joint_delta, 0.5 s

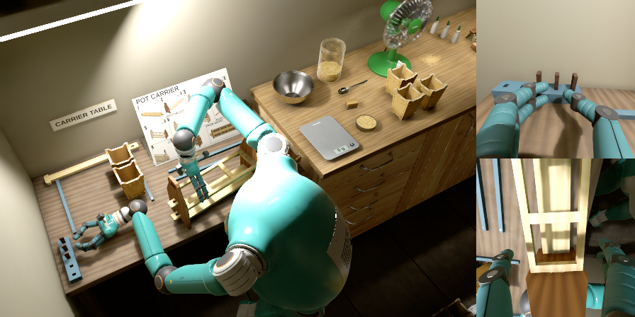R joints 121 63 -65 129 112 -94 -50, 349 -101 157, -2 0 -100, -82 58 1, 126, tips 0 -76 145, 12 74 147, -12 74 147. L joints 72 13 -35 73 134 96 -11, 694 174 47, 70 69 -17, 70 -71 1, 22, tips 0 20 145, 12 -19 146, -12 -19 146. Torso joints 390. Base. Camera -124 805 1443, 20 -63 -75, -96 -28 -2

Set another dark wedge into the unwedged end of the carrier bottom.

Rt500500500i500500500m500499500 L511516512464508457507499t500500500i500500500m500500500
